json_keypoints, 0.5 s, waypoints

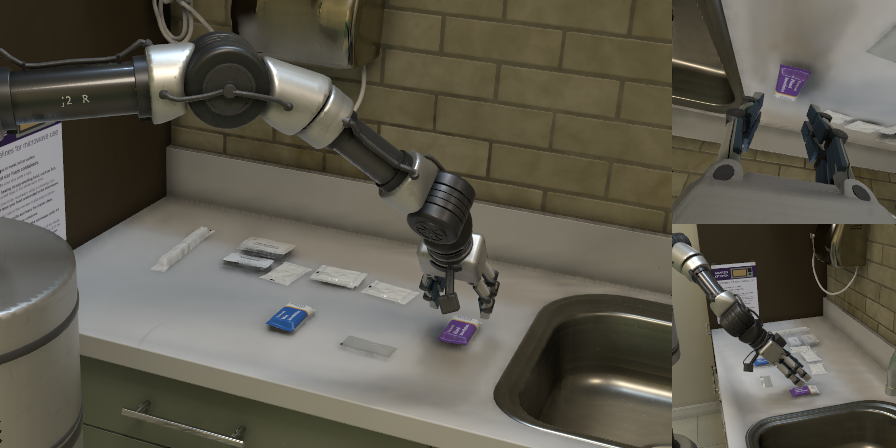R 35 -740 78, 48 -45 -75, 69 72 0, 65. Camera -1269 42 768, 85 -37 -36, -38 -92 5
{"arm": {"points": [-21.8, -685.1, 168.2, 5.8, -770.1, 77.7, 64.6, -709.2, 78.0]}}

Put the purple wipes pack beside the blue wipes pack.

{"arm": {"points": [0.5, -702.3, 125.7, 27.3, -787.6, 35.1, 86.7, -727.2, 35.5]}}
